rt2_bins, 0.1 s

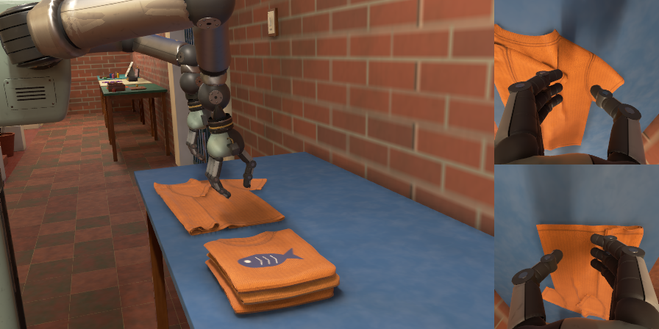R 486 -175 107, 18 1 -98, -98 0 -18, 44, tips 0 -31 145, 23 30 147, 0 30 147, -23 30 147. L 540 214 115, 17 0 -98, 98 0 17, 44, tips 0 31 145, 23 -30 147, 0 -30 147, -23 -30 147. Base. Camera 98 -1266 445, 35 91 -24, 93 -37 -4

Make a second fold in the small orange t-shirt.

0 137 127 126 127 133 128 166 128 128 128 128 128 128 128 128 128 128 128 128 141 124 127 127 134 128 166 128 128 128 128 128 128 128 128 128 128 128 128 128 128 128
